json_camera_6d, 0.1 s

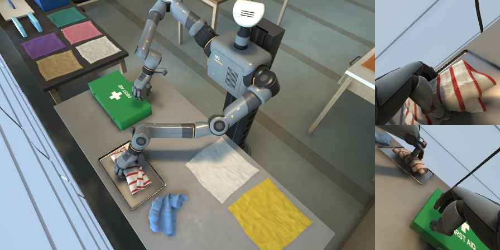R -242 -162 1319, -2 61 79, -72 53 -44, 30, tips 16 24 123, 26 70 124, 6 70 125, -15 70 121. L -299 208 1160, -4 60 80, 78 -48 40, 70, tips 17 7 123, 27 -80 125, 6 -79 125, -15 -79 121. Base. Camera 1106, 3 -60 -80
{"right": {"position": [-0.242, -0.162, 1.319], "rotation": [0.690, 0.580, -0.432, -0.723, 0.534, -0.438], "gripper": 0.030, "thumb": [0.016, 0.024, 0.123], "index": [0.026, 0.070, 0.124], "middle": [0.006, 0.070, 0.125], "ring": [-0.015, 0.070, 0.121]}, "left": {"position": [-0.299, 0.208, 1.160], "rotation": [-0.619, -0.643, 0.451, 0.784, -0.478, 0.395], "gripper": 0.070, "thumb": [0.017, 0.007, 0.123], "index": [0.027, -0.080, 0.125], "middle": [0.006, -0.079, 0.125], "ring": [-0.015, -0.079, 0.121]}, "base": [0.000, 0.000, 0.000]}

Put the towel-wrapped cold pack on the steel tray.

{"right": {"position": [-0.242, -0.162, 1.319], "rotation": [0.691, 0.580, -0.432, -0.723, 0.534, -0.439], "gripper": 0.030, "thumb": [0.016, 0.024, 0.123], "index": [0.025, 0.070, 0.124], "middle": [0.006, 0.070, 0.124], "ring": [-0.015, 0.070, 0.121]}, "left": {"position": [-0.299, 0.211, 1.164], "rotation": [-0.619, -0.642, 0.452, 0.784, -0.478, 0.395], "gripper": 0.055, "thumb": [0.018, -0.025, 0.125], "index": [0.025, -0.062, 0.122], "middle": [0.006, -0.070, 0.122], "ring": [-0.015, -0.074, 0.120]}, "base": [0.000, 0.000, 0.000]}
